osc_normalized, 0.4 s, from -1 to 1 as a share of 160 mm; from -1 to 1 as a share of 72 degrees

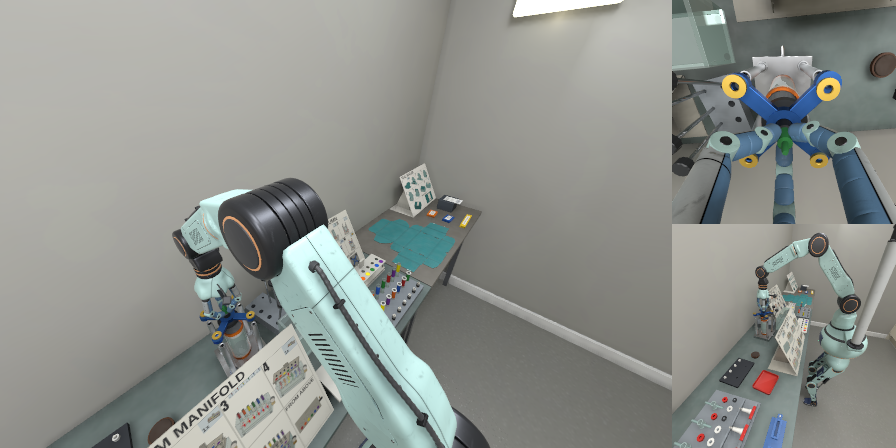R 553 46 246, 0 1 -100, 56 83 1, 9, tips 0 -12 146, 11 7 146, -11 6 146. Base. Camera 30 143 804, 57 -63 -53, -74 -67 0

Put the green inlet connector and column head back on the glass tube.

[-0.007, -0.002, -0.018, 0.000, 0.000, 0.000, 1.00, 0.000, 0.000, 0.000, 0.000, 0.000, 0.000, 0.000, 0.000, 0.000, 0.000, 0.000, 0.000]
